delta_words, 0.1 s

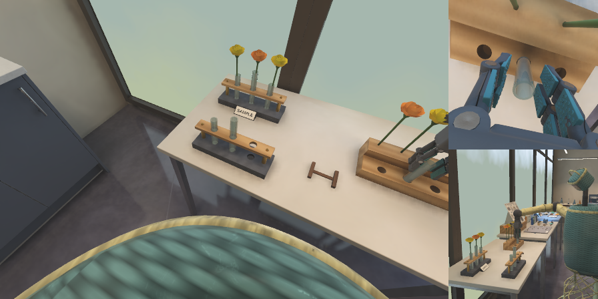R 596 486 319, 0 100 0, 88 0 -48, 45. Camera 601, 0 79 62, 100 0 0

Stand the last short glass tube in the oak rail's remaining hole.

R right 0 tipaway 0 close 40
